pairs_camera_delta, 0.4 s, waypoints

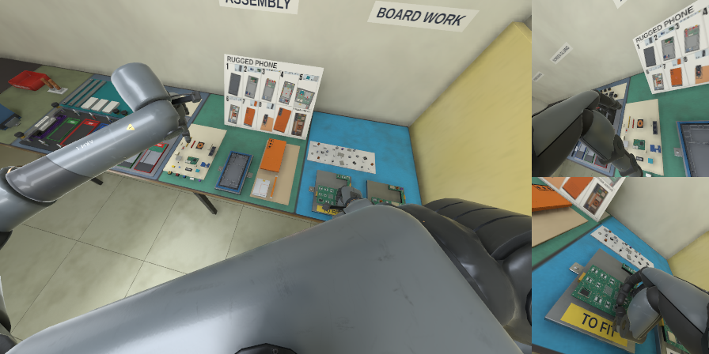R 282 102 685, 1 48 88, 39 -81 44, 0, tips 18 35 108, 25 54 109, 6 45 64, -14 43 57. L -253 -164 554, 0 48 88, 34 83 -45, 96, tips 17 13 122, 29 -106 123, 6 -107 125, -18 -107 121. Base. Camera 676, 0 -48 -88

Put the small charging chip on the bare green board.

R: position x=-2 y=+3 z=+5 rotation rx=+0.3 ry=+0.0 rz=-0.2 grip=+1 thumb thumb_x=+0 thumb_y=+3 thumb_z=-1 index index_x=+0 index_y=-2 index_z=-2 middle middle_x=+0 middle_y=-1 middle_z=+1 ring ring_x=+0 ring_y=-1 ring_z=+0 | L: position x=-1 y=+0 z=+0 | base forward=+0 left=+0 turn_left=+0.0
